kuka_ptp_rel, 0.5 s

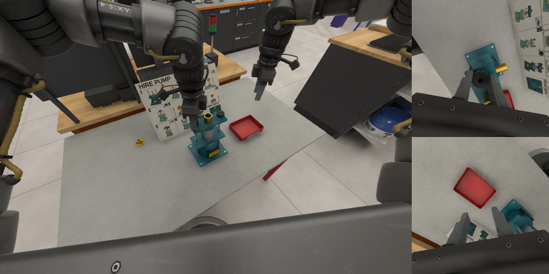R joints 124 24 -130 84 -69 33 70, 593 -279 259, 0 0 -100, -97 26 0, 44. L joints 117 -1 -107 95 -70 26 86, 478 -5 233, 0 0 -100, 98 -19 0, 31. Torso joints 719. Base. Head -6 53. Camera 125 -8 607, 60 -7 -79, -11 -99 0

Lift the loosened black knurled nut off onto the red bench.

R: PTP_REL {A1 0.00, A2 -0.11, A3 -0.05, A4 -0.21, A5 -0.04, A6 0.14, A7 -0.12}
L: PTP_REL {A1 0.06, A2 -0.31, A3 0.00, A4 0.04, A5 -0.36, A6 -0.30, A7 54.51}
L: GRIP(19.5)
